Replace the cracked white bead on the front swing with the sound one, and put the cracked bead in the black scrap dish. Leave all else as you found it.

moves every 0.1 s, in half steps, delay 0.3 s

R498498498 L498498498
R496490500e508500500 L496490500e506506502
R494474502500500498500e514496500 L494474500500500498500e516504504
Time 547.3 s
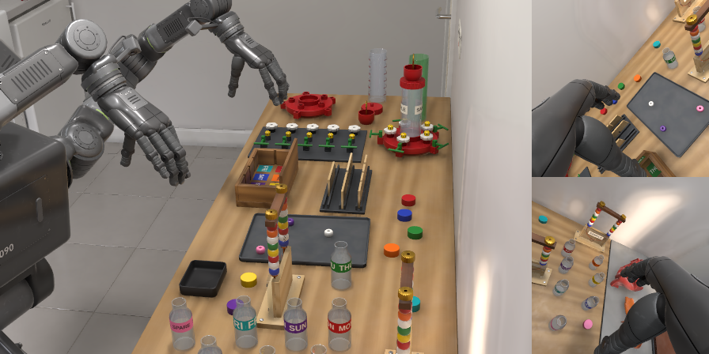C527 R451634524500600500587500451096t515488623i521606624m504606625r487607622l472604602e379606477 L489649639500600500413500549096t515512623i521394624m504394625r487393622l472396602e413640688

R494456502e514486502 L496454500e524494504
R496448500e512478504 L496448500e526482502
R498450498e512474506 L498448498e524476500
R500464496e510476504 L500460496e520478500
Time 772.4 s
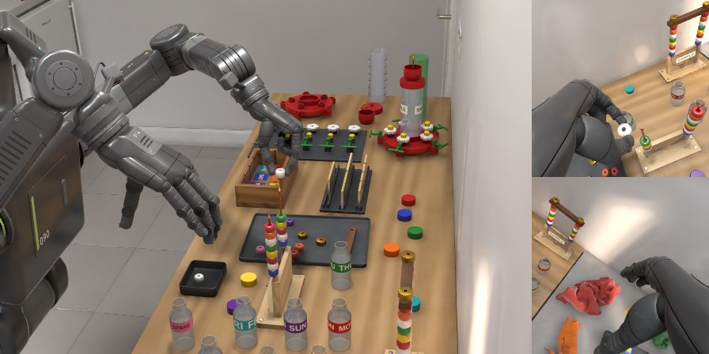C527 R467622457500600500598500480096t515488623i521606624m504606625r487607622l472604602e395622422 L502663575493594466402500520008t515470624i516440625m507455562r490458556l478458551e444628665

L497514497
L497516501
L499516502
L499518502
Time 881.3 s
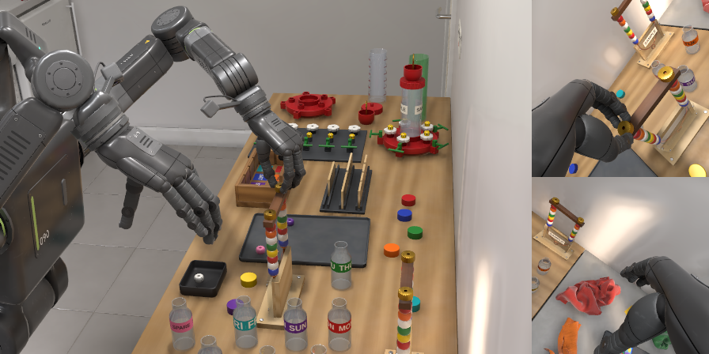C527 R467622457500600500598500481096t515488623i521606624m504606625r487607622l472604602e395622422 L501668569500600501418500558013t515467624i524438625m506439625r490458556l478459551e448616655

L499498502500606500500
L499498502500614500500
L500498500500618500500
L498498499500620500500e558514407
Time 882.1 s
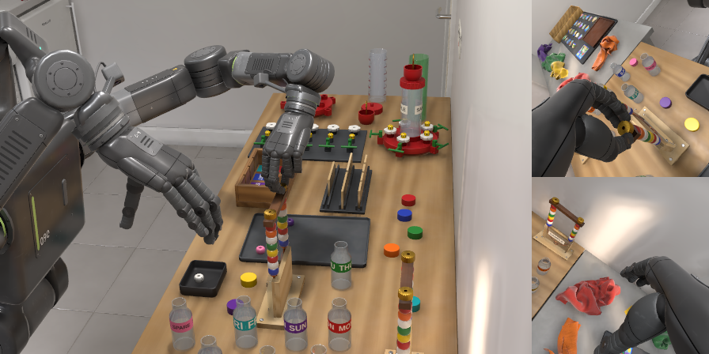C527 R467622457500600500598500481096t515488623i521606624m504606625r487607622l472604602e395622422 L502668570500600500559500581013t515467624i524438625m506439625r490458556l478459551e465634642

L499498504503510499500t500484495m500508496r500499500
hold
L499498504
Lt500488496i499507498m500506498
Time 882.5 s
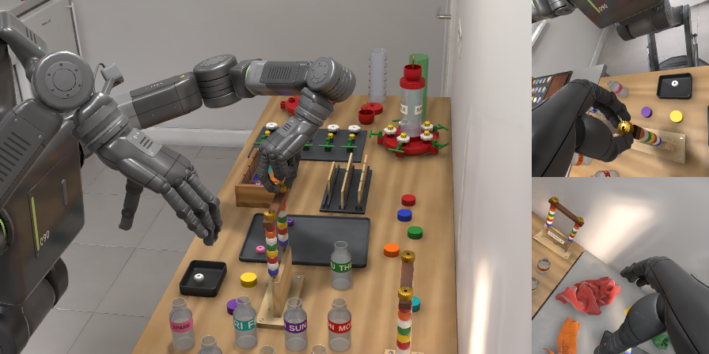C527 R467622456500600500598500481096t515488623i521606624m504606625r487607622l472604602e395622422 L502668569500600500590500543013t515467624i524438625m506439625r490458556l478459551e471635627

Lt500496499i500502500m500502500
Lt500501500i500499500m500499500
Lt500501500i500499500m500499500
Lt500501500i500498500m500498500
Lt500502500i500497500m500498500
Lt500506500i500495500m500494500r500501501l500501501
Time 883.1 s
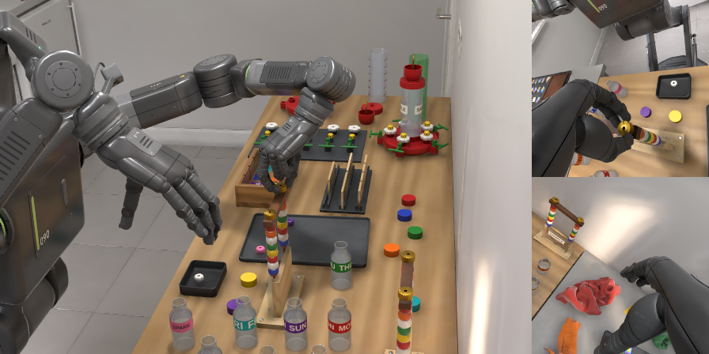C527 R466622456500600500598500481096t515488623i521606624m504606625r487607622l472604602e395622422 L502668569500600500590500543016t515469624i524437626m506438625r490457556l478459551e471635626

Lr500500503l501502503
Lr500501504l501502505
Li499499500r500501503
L497498501500492500500r500503504
L497498503500454500500r500502504l500500502e486498544
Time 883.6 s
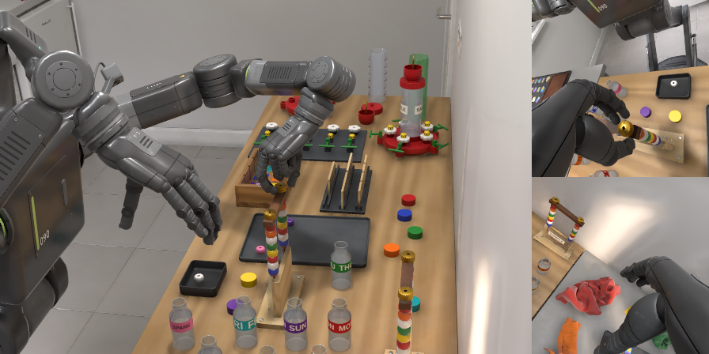C527 R467622456500600500598500481096t515488623i521606624m504606625r487607622l472604602e395622422 L502668569500600500590500543028t515474624i524432626m506432625r490457558l478460553e471635626

L497498503500412500500
L498498506498388499500r500500502l500500502e455494605
L496498505499380497500r500500502
L497496503499378497500l501500502
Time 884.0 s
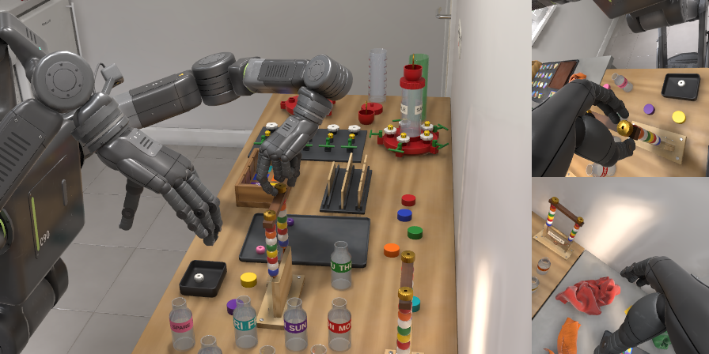C527 R467622456500600500598500480096t515488623i521606624m504606625r487607622l472604602e395622422 L502668569500600501584500554029t515475624i523432626m506431625r490460563l479461556e470634629

L496498501498380499500e440480579
L498498499498390499500e444458555
L498498499498400499500r500500501
L498496499498404499500
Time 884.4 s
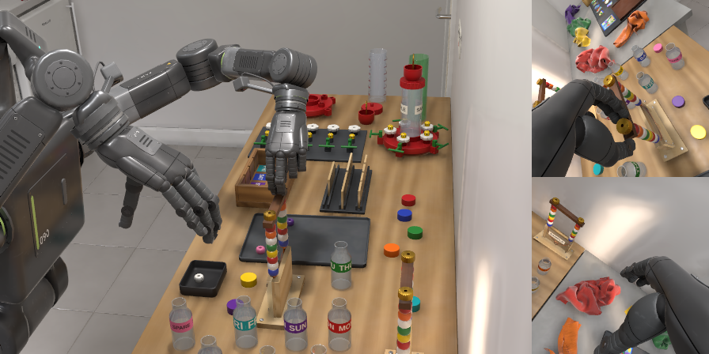C527 R466622457500600500598500481096t515488623i521606624m504606625r487607622l472604602e395622422 L502668570500600502519498598029t515475624i523432626m506431625r490460565l478461558e460633649

L496498499498406499500e472448501
L496496499498404499500
L496496499500402500500
L498498499500400500500
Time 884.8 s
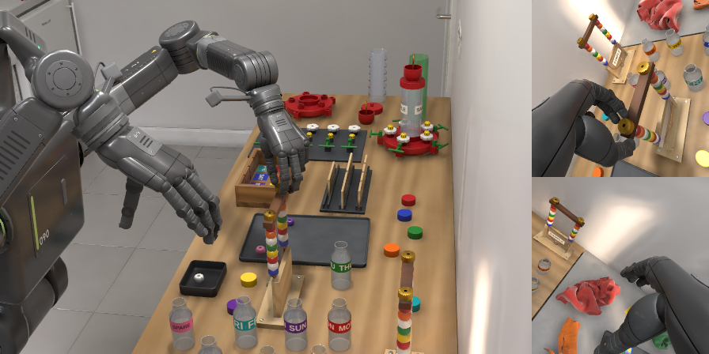C527 R467622457500600500598500481096t515488623i521606624m504606625r487607622l472604602e395622422 L502668570499600501442499581029t515475624i523431626m506431625r490460566l479461559e451625657

L501498498501394498500e513436428
L501498498500388500500
L498496499500382500500e519438390
L498498499500382500500
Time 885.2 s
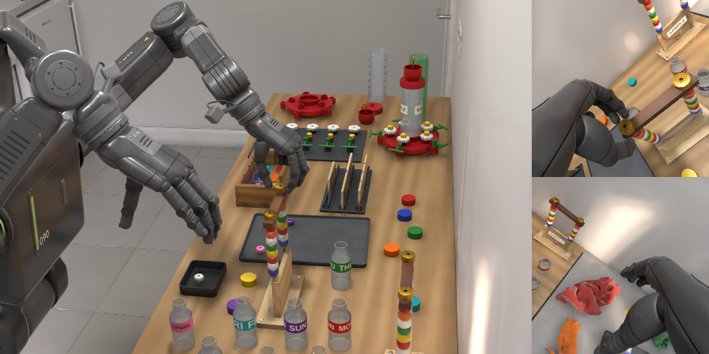C527 R466622457500600500598500481096t515488623i521606624m504606625r487607622l472604602e395622422 L501668570499600500404499527029t515475624i523431626m506431625r490460566l479461559e449613652

L498498499502380501500e520466380
L498498499500380500500
L497500501500380500500e519492390
L499500502499380502500e518502401
